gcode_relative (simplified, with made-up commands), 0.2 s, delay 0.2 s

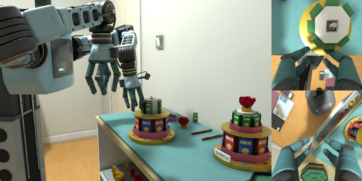R 326 -203 277, 0 0 -100, 36 93 0, 35, tips 19 -26 131, 19 25 131, -19 26 131, -19 -26 131. L 385 77 154, 11 7 -99, 49 -87 0, 34, tips 18 25 131, 19 -25 131, -19 -25 131, -19 25 131. Base. Camera 503 -898 398, -11 98 -18, 99 11 -2

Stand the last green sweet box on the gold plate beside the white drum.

T1 G91 G1 X0.0 Y0.0 Z0.0 A0.0 B0.0 C0.0 S34.8
T2 G91 G1 X-7.0 Y-4.4 Z6.5 A0.1 B-0.4 C0.0 S34.4
